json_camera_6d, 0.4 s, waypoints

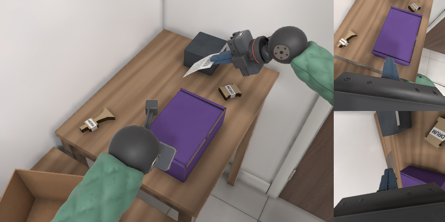R 139 -146 908, -71 5 70, 49 76 43, 0. L -26 86 754, 14 9 99, 91 39 -16, 0. Base. Camera 764, 1 -65 -76
{"right": {"position": [0.139, -0.146, 0.908], "rotation": [0.511, -0.648, 0.565, 0.485, 0.759, 0.433], "gripper": 0.000}, "left": {"position": [-0.026, 0.086, 0.754], "rotation": [0.396, -0.918, 0.023, 0.907, 0.387, -0.164], "gripper": 0.000}, "base": [0.000, 0.000, 0.000]}

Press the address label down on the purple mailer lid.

{"right": {"position": [0.082, -0.036, 0.803], "rotation": [0.526, -0.646, 0.553, 0.486, 0.762, 0.428], "gripper": 0.000}, "left": {"position": [-0.026, 0.086, 0.753], "rotation": [0.396, -0.918, 0.024, 0.907, 0.387, -0.164], "gripper": 0.000}, "base": [0.000, 0.000, 0.000]}
